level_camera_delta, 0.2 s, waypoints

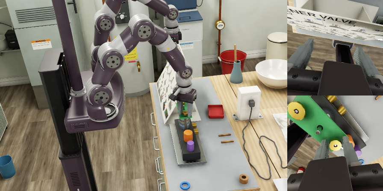R 104 944 1308, 0 100 1, 88 0 -48, 34. L 81 818 1663, 0 100 0, 7 0 -100, 94. Base. Camera 1131, -5 54 84, 100 9 0

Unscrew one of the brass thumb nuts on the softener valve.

R500500500500604501500 L500500500500500500500 B500501500
